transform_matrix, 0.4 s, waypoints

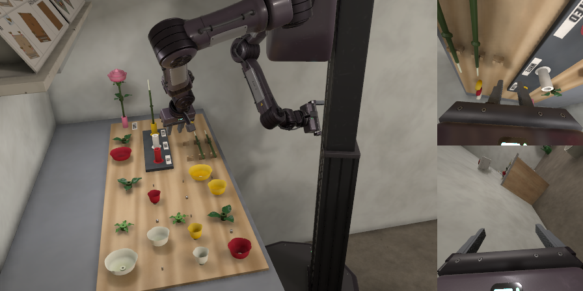R -102 -291 883, -82 -55 -18, -21 57 -79, 110. L 462 4 943, 32 -47 -82, 82 57 0, 30. Base. Camera 71 1252 1552, 16 -87 -46, -99 -16 -4
right matrix: -0.532 -0.213 -0.819 -0.102 0.611 0.574 -0.545 -0.291 0.586 -0.791 -0.176 0.883; gripper: 0.110
left matrix: -0.472 0.821 0.322 0.462 0.675 0.571 -0.468 0.004 -0.568 -0.003 -0.823 0.943; gripper: 0.030
base: 0.000 0.000 0.000

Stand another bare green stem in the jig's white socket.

right matrix: -0.532 -0.212 -0.820 -0.102 0.611 0.574 -0.545 -0.291 0.586 -0.791 -0.176 0.883
left matrix: -0.451 0.889 0.080 0.408 0.875 0.458 -0.157 0.019 -0.177 -0.001 -0.984 0.952
